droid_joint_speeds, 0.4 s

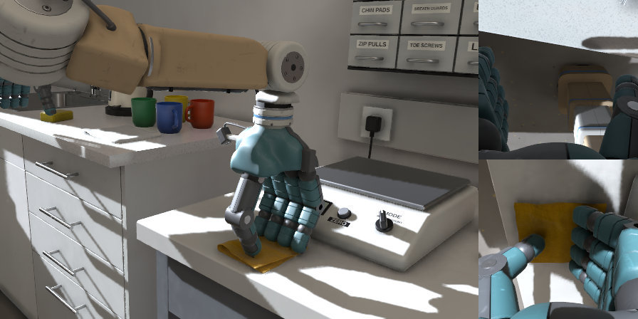R joints 29 45 49 -139 87 172, 517 -601 878, 1 1 -100, 98 -20 0, 36, tips 0 -33 180, 43 29 184, 14 29 184, -14 29 184, -43 29 184. L joints 50 14 59 16 -108 98, 653 241 997, 0 0 -100, 0 -100 0, 156, tips 0 97 180, 43 -93 183, 14 -93 183, -14 -93 183, -43 -93 183. Torso joints 642. Camera -77 -928 1172, 81 53 -24, 55 -84 3

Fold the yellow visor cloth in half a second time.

[0.00, 0.00, 0.00, 0.00, 0.00, 0.00, 0.86, 0.000, 0.011, 0.000, 0.000, -0.016, 0.000, 0.000, -0.016, 0.000, 0.000, -0.016, 0.000, 0.000, -0.016, 0.000, 0.00, 0.00, 0.00, 0.00, 0.00, 0.00, 0.00, 0.000, 0.000, 0.000, 0.000, 0.000, 0.000, 0.000, 0.000, 0.000, 0.000, 0.000, 0.000, 0.000, 0.000, 0.000, 0.000]
